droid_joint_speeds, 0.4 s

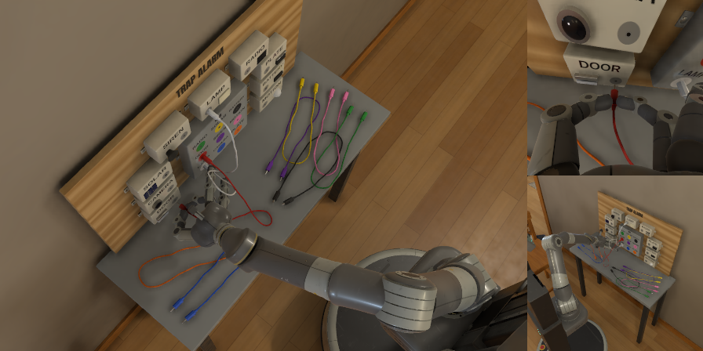R joints -74 36 -46 103 122 -12 6, 703 355 78, 82 4 -57, 12 -99 10, 5, tips 0 -16 159, 30 124 158, 0 12 162, -30 126 156. Torso joints 497. Base. Camera 237 573 1490, 25 -29 -92, -70 -71 3

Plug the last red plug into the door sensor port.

[0.24, -0.08, 0.28, -0.09, 0.15, -0.15, -0.19, 1.00, 0.000, 0.000, 0.000, 0.000, 0.000, 0.000, 0.000, 0.000, 0.000, 0.000, 0.000, 0.000, 0.000, 0.000, 0.000, 0.000]
